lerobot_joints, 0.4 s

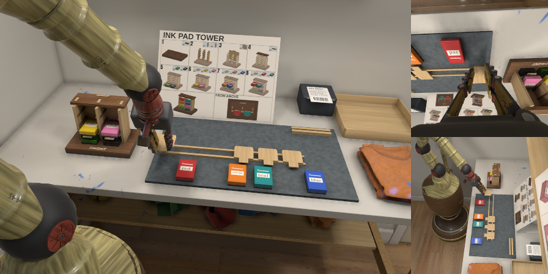R joints 5 -25 36 127 30 20 -51, 444 14 88, 42 14 -90, -34 94 -1, 27. Torso joints 70. Base. Camera -203 -417 662, 74 34 -58, 43 -90 3
{"j1.pos": 4.9, "j2.pos": -25.3, "j3.pos": 36.2, "j4.pos": 126.7, "j5.pos": 30.2, "j6.pos": 20.4, "j7.pos": -51.3, "grip.pos": 20, "t1.pos": 70.2, "forward.pos": 0.0, "left.pos": 0.0, "turn_left.pos": 0.0}

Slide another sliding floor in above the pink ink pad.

{"j1.pos": -12.9, "j2.pos": -26.4, "j3.pos": 25.1, "j4.pos": 138.3, "j5.pos": 10.5, "j6.pos": 17.2, "j7.pos": -16.2, "grip.pos": 13, "t1.pos": 70.2, "forward.pos": -0.1, "left.pos": 0.0, "turn_left.pos": 0.0}
